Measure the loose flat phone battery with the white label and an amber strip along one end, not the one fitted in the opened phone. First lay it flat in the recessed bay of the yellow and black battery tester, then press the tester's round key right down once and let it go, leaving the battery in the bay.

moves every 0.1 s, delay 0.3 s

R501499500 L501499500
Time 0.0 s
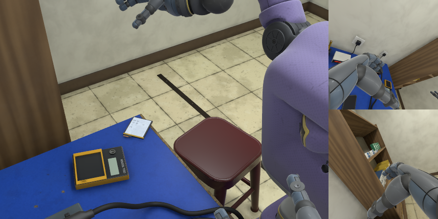C540 R478593445415540465460495592083t517489604i526592607m507592607e551561504 L528596317465515593587468538083t517511604i526408607m507408607e603648291

hold
R501500500500499500500
R500502498501498499500
R499504497501497498500e491506502
R498506495501496497500e487510504
R497509494502494496500e486512505
R496511492502493495500e485513505
R496513491502492495500e482517506
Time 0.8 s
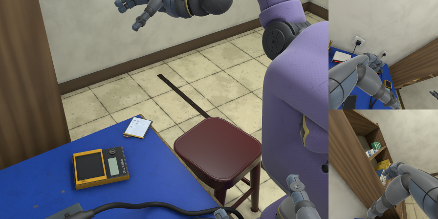C540 R477595444417542463457495590083t517489604i526592607m507592607e548563506 L528596317465515593587468538083t517511604i526408607m507408607e603648291

R496515490503491495500e481520507
R496516490503490494500e481524507
R496518489503489494500e480527508
R496519489503489495500e480530508
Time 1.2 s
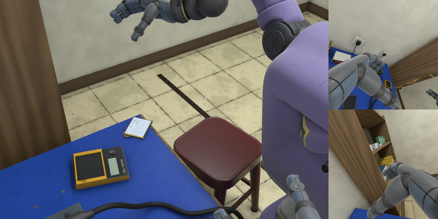C540 R475602439426550455446495584083t517489604i526592607m507592607e542570509 L528596317465515593587468538083t517511604i526408607m507408607e603648291

R497520490502488495500e482533508
R497521490502488495500e483537508
R497521491502488495500e484539507
R497523493503488496500e486543506
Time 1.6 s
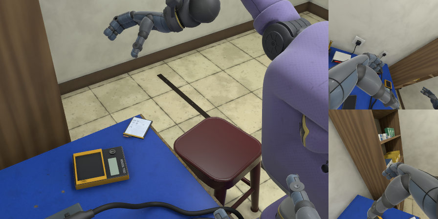C540 R473611434439558446432497573083t517489604i526592607m507592607e534583513 L528596317465515593587468538083t517511604i526408607m507408607e603648291

R497523495502488497500e491544507
R497524496502489497500e493544505
R498524497502489498500
R498525500502490498500
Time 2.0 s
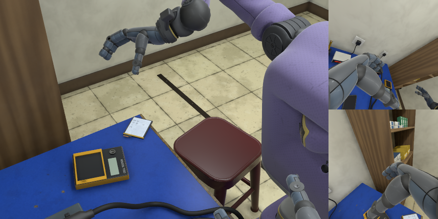C540 R472619431451563440422499562083t517489604i526592607m507592607e529602516 L528596317465515593587468538083t517511604i526408607m507408607e603648291

R499525502501491499500e505547501
R499526505502493500500
R499527507502494500500
R500527509502494500500e516544499
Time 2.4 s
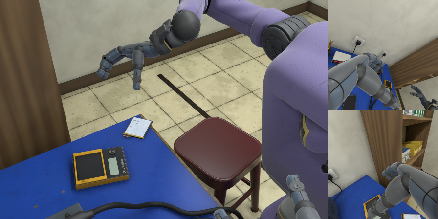C540 R470630430463566435413500549083t517489604i526592607m507592607e529624518 L528596317465515593587468538083t517511604i526408607m507408607e603648291

R501528511503495500500e519545497
R502529512503497501500e521541495
R503529513503498501500e523537494
R504529514504498500500e524535493
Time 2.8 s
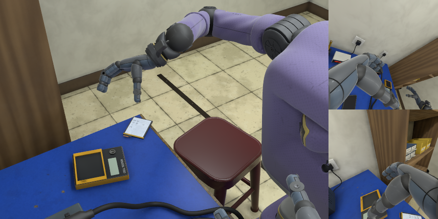C540 R470643433469568434409499541083t517489604i526592607m507592607e536643517 L528596317465515593587468538083t517511604i526408607m507408607e603648291

R504528515504498500500e525531492
R505528516504499500500e526528492
R507528516505500500500e526526491
R508525515505500500500e525522491
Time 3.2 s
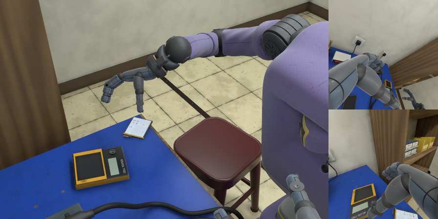C540 R470656439471572437407496538083t517489604i526592607m507592607e547659515 L528596317465515593587468538083t517511604i526408607m507408607e603648291

R508524515505501499500e524519491
R509522514504501499500e522516491
R509520513504501499500e520514491
R508518512504501499500e518512492
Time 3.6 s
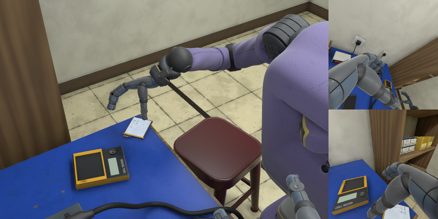C540 R472668446472576442407494537083t517489604i526592607m507592607e559669511 L528596317465515593587468538083t517511604i526408607m507408607e603648291

R507515510504500499500e515509493
R507512508503500499500e512507494
R506508507e509506495
R504505505501501500500e505504497
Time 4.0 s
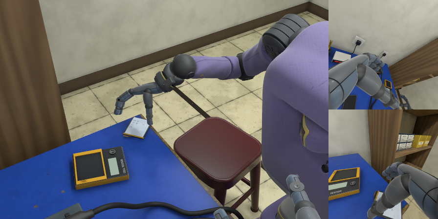C540 R475678452472580447408493538083t517489604i526592607m507592607e568674508 L528596317465515593587468538083t517511604i526408607m507408607e603648291

R502502502501500500500e501502498
hold
hold
hold
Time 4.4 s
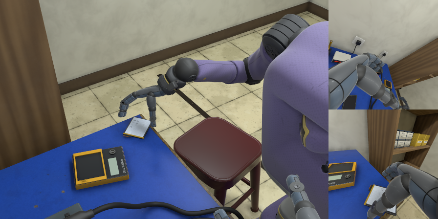C540 R477681454472581449408493538083t517489604i526592607m507592607e571675507 L528596317465515593587468538083t517511604i526408607m507408607e603648291

hold
hold
R502497501
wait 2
R501498500t500501500i500499500m500499500
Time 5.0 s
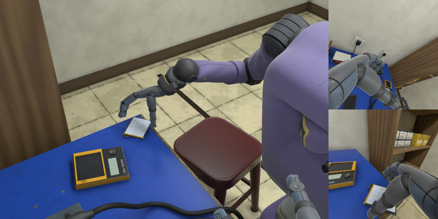C540 R477681455473582449408493538083t517489604i526592607m507592607e571675507 L528596317465515593587468538083t517511604i526408607m507408607e603648291

R501500500t500502501i500498500
R501502500t500506502i500495501m500498501
R501504501i500498500m500499500
R501504502t500509502i500495500m500498500
R500504501t500502501i500499500m500501500
R500504501t500506501i500496500m500498500
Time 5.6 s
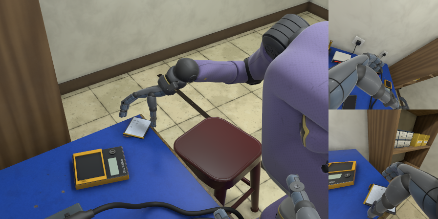C540 R477682455473582449408493538082t517492605i526590607m507590607e572675507 L528596317465515593587468538083t517511604i526408607m507408607e603648291

R500504501t500495499i500499500m500499500
R501504502
R501504501
R501504501
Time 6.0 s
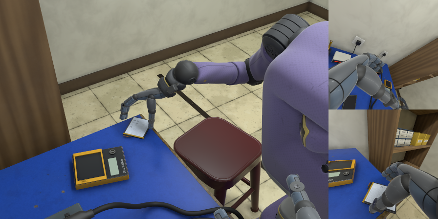C540 R477685455473582449408493538073t517498607i526587607m507587607e573676507 L528596317465515593587468538083t517511604i526408607m507408607e603648291

R501503501
R501503501
R500503500
R501504500
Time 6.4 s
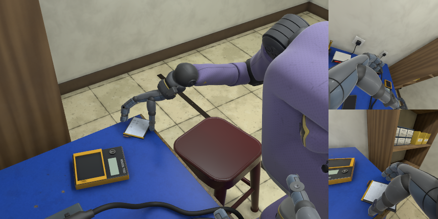C540 R477687456473582449408493538079t517493605i526587607m507587607e574676506 L528596317465515593587468538083t517511604i526408607m507408607e603648291

R501503500
R501498500
hold
hold
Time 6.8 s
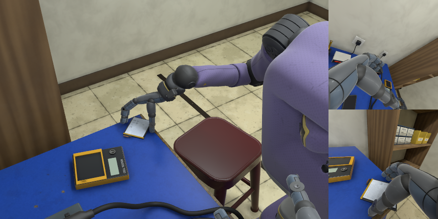C540 R477688456472582449408492538079t517493605i526587607m507587607e575676506 L529596317465515593587468538083t517511604i526408607m507408607e603648291

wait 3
R501498501
R501497501t500505500i500496500m500496500
R501497500
Rt500505500i500496500m500496500
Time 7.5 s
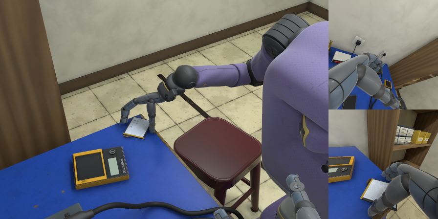C540 R477688456473582449408493538079t517493605i526587607m507587607e574676506 L528596317465515593587468538083t517511604i526408607m507408607e603648291

R501498500t500504500i500496500m500496500
Rt500505500i500496500m500496500
Rt500505500i500496500m500496500
Rt500505500i500496500m500496500
Rt500505500i500496500m500496500
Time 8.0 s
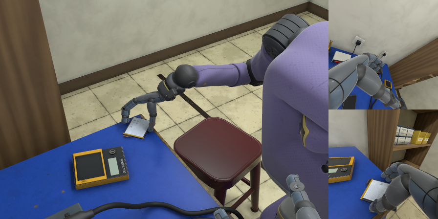C540 R477688456473582449408493538065t517501606i526581607m507581607e574676506 L528596317465515593587468538083t517511604i526408607m507408607e603648291

Rt500505500i500495500m500495500
Rt500505500i500495500m500495500
Rt499504500i500495500m500501500
Rt499504500i500495500m500502500
Rt499499500i500495500
hold
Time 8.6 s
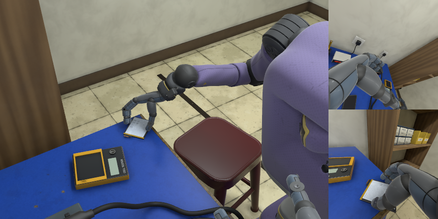C540 R477688456473582449408493538051t517507606i526574607m507574607e574676506 L528596317465515593587468538083t517511604i526408607m507408607e603648291

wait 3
Ri500499500
Rt500505500i500497500m500498500
Rt500507500i500495500
hold
Ri500495499m500498499
Rt500507499i500495499m500498499
Rt500507499i500495499
Rt500508499m500498500
Ri500494499
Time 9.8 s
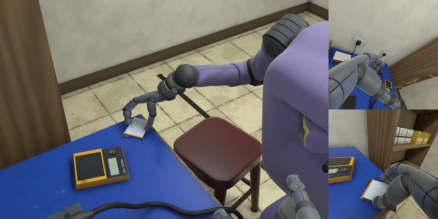C540 R477687456473582449408492538046t517510605i526572606m507572606e574676506 L528596317465515593587468538083t517511604i526408607m507408607e603648291

Rt500510499
R500497500i500493499m500497500
R499491498500499500500
R497483495500497500500
R492475489500493500500
R487471482500490500500
R479478471500486500500
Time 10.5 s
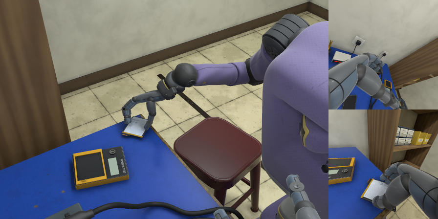C540 R476683454475582449407493535046t517510605i526572606m507572606e571675507 L528596317465515593587468538083t517511604i526408607m507408607e603648291

R473488461500483500500e448487495
R470494457500483500500e447488489
R470496457500483500500e449487484
R470497457500482500500e452488478
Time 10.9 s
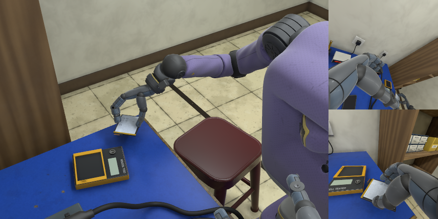C540 R468676443485582445402493517046t517510605i526572606m507572606e553669509 L528596317465515593587468538083t517511604i526408607m507408607e603648291

R470497457499483501500e455491472
R473501460499485501500e462496468
R478505466500488500500e472500468
R486507476500491500500
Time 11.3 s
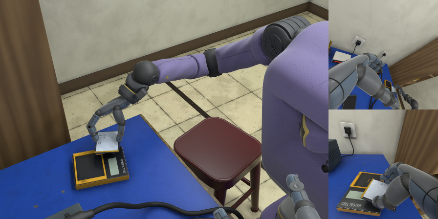C540 R455675424499582443401493492046t517510605i526572606m507572606e533664500 L528596317465515593587468538083t517511604i526408607m507408607e603648291

R492507486499495501500
R497504494
R500501497
hold
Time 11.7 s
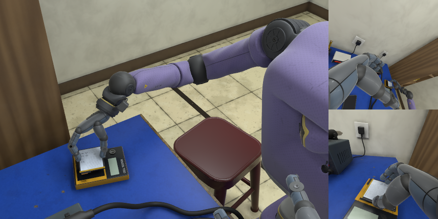C540 R448678414507582443403493479046t517510605i526572606m507572606e525664490 L528596317465515593587468538083t517511604i526408607m507408607e603648291

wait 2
R501499500501500500500
R501500500502500501500
R501501500503500501500
R502502500502500501500
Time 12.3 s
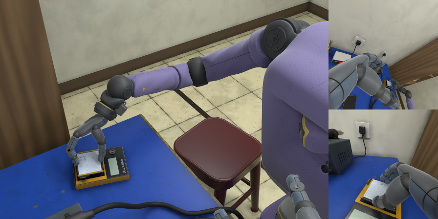C540 R447679413506582443403493479046t517510605i526572606m507572606e524664489 L528596317465515593587468538083t517511604i526408607m507408607e603648291

R501502500
R502503500
R501502500
R501502500
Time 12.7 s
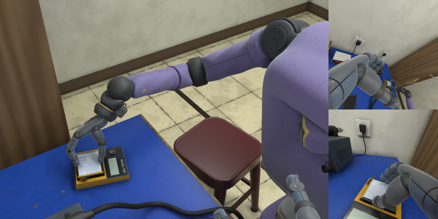C540 R447680413505583445403492478046t517510605i526572606m507572606e524664489 L528596317465515593587468538083t517511604i526408607m507408607e603648291

R501502500
R502503500501500500500
R501498500500500500500
R501498500
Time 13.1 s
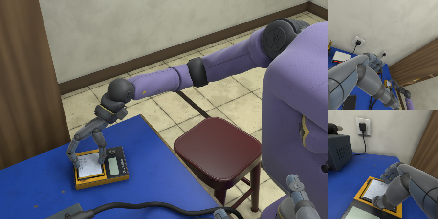C540 R447682413505583445403492478046t517510605i526572606m507572606e525665489 L528596317465515593587468538083t517511604i526408607m507408607e603648291

hold
hold
hold
hold
